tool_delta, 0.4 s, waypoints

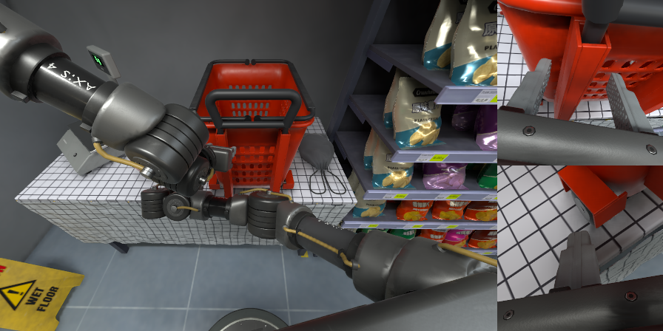R -188 574 438, 34 62 71, 90 0 -43, 0. L -76 337 392, 19 50 85, 98 0 -22, 58. Camera 642, 0 72 70, 100 0 0

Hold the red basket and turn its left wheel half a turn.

R499499500500500500500 L500499504502500499500
